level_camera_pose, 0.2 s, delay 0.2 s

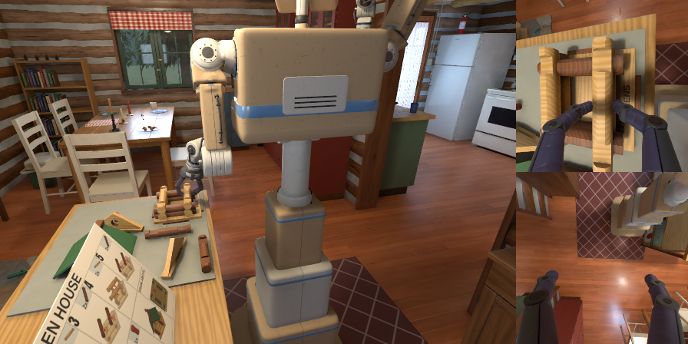R 431 91 1288, 0 100 0, -97 0 -24, 126, tips 0 -74 146, 0 74 147. L -304 562 1061, -31 93 18, 93 26 26, 24, tips 0 22 145, 0 -19 145. Base. Camera 635, 0 40 92, 100 1 0
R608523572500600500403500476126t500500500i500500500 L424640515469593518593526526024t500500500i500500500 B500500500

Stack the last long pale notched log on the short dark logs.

L424642515469593518593526527009t500477490i500530486
